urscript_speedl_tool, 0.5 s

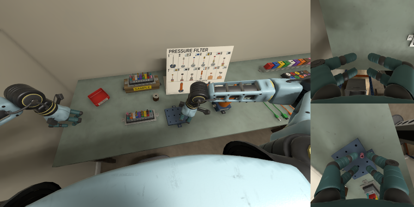R 168 544 249, -1 100 0, -37 0 -93, 18, tips 19 -17 131, 19 17 131, -19 17 131, -19 -17 131. L -406 486 189, 0 100 0, 98 0 19, 20, tips 19 18 109, 19 -18 109, -19 -18 109, -19 18 109. Base. Head -11 58. Camera 623, 0 85 53, 100 0 0

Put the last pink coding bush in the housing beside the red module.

speedl(in_tool([0.009, -0.001, 0.020, -0.01, 0.00, 0.03]), a=5) # right
rq_move(214) # right
set_thumb([0.000, 0.000, 0.000]) # right
set_index([0.000, 0.000, 0.000]) # right
set_middle([0.000, 0.000, 0.000]) # right
set_ring([0.000, 0.000, 0.000]) # right
speedl(in_tool([0.000, 0.001, 0.000, 0.00, 0.00, 0.00]), a=5) # left
rq_move(210) # left
set_thumb([0.000, 0.000, 0.000]) # left
set_index([0.000, 0.000, 0.000]) # left
set_middle([0.000, 0.000, 0.000]) # left
set_ring([0.000, 0.000, 0.000]) # left
set_base([0.000, 0.000, 0.000])
set_head([0.00, 0.00])
